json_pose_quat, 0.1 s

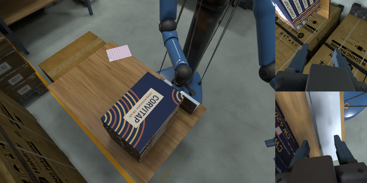R 370 122 788, -9 1 -100, -99 9 10, 60. L 547 546 1079, 55 -55 -62, 27 83 -50, 60. Base. Camera 919 261 1694, -39 -32 -86, -62 79 -1
{"right": {"position": [0.370, 0.122, 0.788], "rotation": [0.031, 0.675, -0.737, -0.037], "gripper": 0.060}, "left": {"position": [0.547, 0.546, 1.079], "rotation": [0.322, 0.043, 0.899, -0.292], "gripper": 0.060}, "base": [0.000, 0.000, 0.000]}

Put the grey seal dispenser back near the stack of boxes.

{"right": {"position": [0.369, 0.121, 0.816], "rotation": [0.033, 0.675, -0.737, -0.037]}, "left": {"position": [0.548, 0.546, 1.079]}}
